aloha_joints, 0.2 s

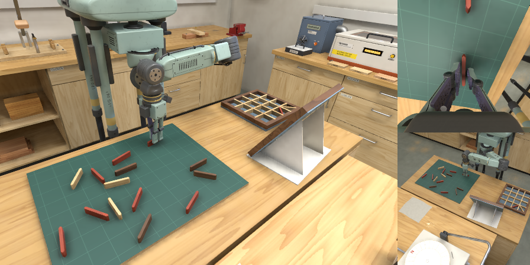R joints -56 108 73 145 -114 -85 -14, 474 -99 42, 0 0 -100, -97 -22 0, 15. Torso joints 616. Base. Camera 1146 -441 548, -65 53 -55, 61 79 4
[-0.969, 1.877, 1.272, 2.524, -1.987, -1.488, -0.238, 0.13, 0.616, 0.000, 0.000, 0.000]

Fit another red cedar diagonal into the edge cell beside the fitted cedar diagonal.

[-0.969, 1.878, 1.269, 2.523, -1.990, -1.489, -0.237, 0.00, 0.616, 0.000, 0.000, 0.000]
